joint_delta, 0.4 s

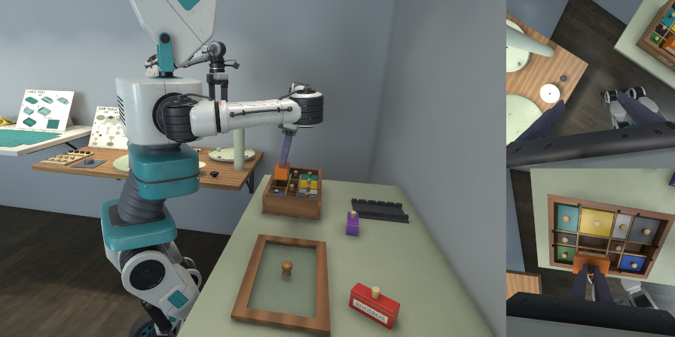R joints 95 21 -89 83 104 -91 102, 470 -53 134, -13 11 -98, -64 -77 0, 15. L joints 141 66 -114 113 -63 104 -134, 360 320 276, 0 0 -100, 0 -100 0, 128. Torso joints 323. Camera -147 -982 480, 44 84 -32, 89 -46 2

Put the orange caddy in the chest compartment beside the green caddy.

R481501486507485524499485 L498502498504497496501500 T503
